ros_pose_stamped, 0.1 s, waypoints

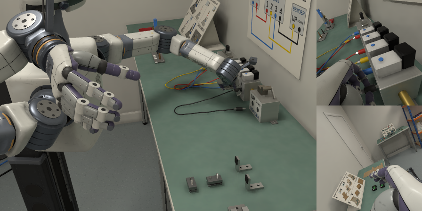R 342 -429 503, 94 -6 -35, -4 -100 7, 96, tips 15 -12 123, 21 106 124, 4 106 125, -13 107 122, -28 104 102. L 581 439 30, 34 19 -92, 33 -94 -8, 2, tips 17 -35 105, 18 -58 107, 7 -45 63, -10 -43 56, -22 -42 51. Base. Camera 467 -868 734, -15 85 -50, 99 13 -7
right_pose: {position: {x: 0.3421, y: -0.4295, z: 0.5035}, orientation: {x: 0.820, y: 0.004, z: 0.571, w: 0.040}}
right_gripper: {position: 0.0960}
right_thumb: {thumb_x: 0.0149, thumb_y: -0.0119, thumb_z: 0.1231}
right_index: {index_x: 0.0211, index_y: 0.1056, index_z: 0.1242}
right_middle: {middle_x: 0.0039, middle_y: 0.1062, middle_z: 0.1253}
right_ring: {ring_x: -0.0125, ring_y: 0.1067, ring_z: 0.1216}
right_little: {little_x: -0.0281, little_y: 0.1044, little_z: 0.1022}
left_pose: {position: {x: 0.5805, y: 0.4394, z: 0.0303}, orientation: {x: -0.968, y: -0.155, z: -0.185, w: 0.070}}
left_gripper: {position: 0.0018}
left_thumb: {thumb_x: 0.0170, thumb_y: -0.0347, thumb_z: 0.1049}
left_index: {index_x: 0.0184, index_y: -0.0582, index_z: 0.1071}
left_middle: {middle_x: 0.0066, middle_y: -0.0448, middle_z: 0.0626}
left_ring: {ring_x: -0.0103, ring_y: -0.0426, ring_z: 0.0561}
left_little: {little_x: -0.0220, little_y: -0.0419, little_z: 0.0507}
base: {forward: 0.0000, left: 0.0000, turn_left: 0.000}

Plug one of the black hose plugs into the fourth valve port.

right_pose: {position: {x: 0.3435, y: -0.4291, z: 0.5032}, orientation: {x: 0.821, y: 0.004, z: 0.570, w: 0.040}}
left_pose: {position: {x: 0.5892, y: 0.4412, z: 0.0303}, orientation: {x: -0.968, y: -0.152, z: -0.186, w: 0.069}}
left_gripper: {position: 0.0000}
left_thumb: {thumb_x: 0.0205, thumb_y: -0.0511, thumb_z: 0.0955}
left_index: {index_x: 0.0224, index_y: -0.0402, index_z: 0.0950}
left_middle: {middle_x: 0.0066, middle_y: -0.0441, middle_z: 0.0631}
left_ring: {ring_x: -0.0107, ring_y: -0.0421, ring_z: 0.0559}
left_little: {little_x: -0.0213, little_y: -0.0410, little_z: 0.0513}
base: {forward: 0.0000, left: 0.0000, turn_left: -0.001}
